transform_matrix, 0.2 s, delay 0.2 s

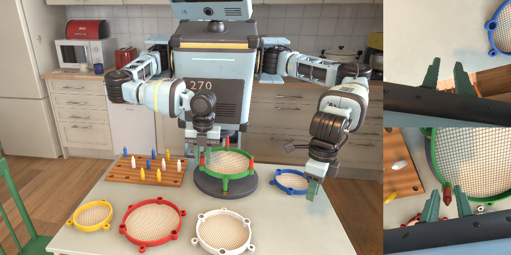R 433 -7 211, 0 0 -100, -1 100 0, 27. L 549 321 201, 0 0 -100, -87 50 0, 26. Base. Camera 1178 65 673, -90 -13 -41, -14 99 0
right matrix: -1.000 -0.011 0.000 0.433 -0.011 1.000 0.001 -0.007 0.000 0.001 -1.000 0.211; gripper: 0.027
left matrix: -0.498 -0.867 -0.003 0.549 -0.867 0.498 0.004 0.321 -0.003 0.005 -1.000 0.201; gripper: 0.026
base: 0.000 0.000 0.000

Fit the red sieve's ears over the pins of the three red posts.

right matrix: -0.990 0.138 0.003 0.438 0.138 0.990 0.003 -0.011 -0.003 0.003 -1.000 0.293; gripper: 0.026
left matrix: -0.498 -0.867 -0.002 0.549 -0.867 0.498 0.004 0.321 -0.003 0.004 -1.000 0.201
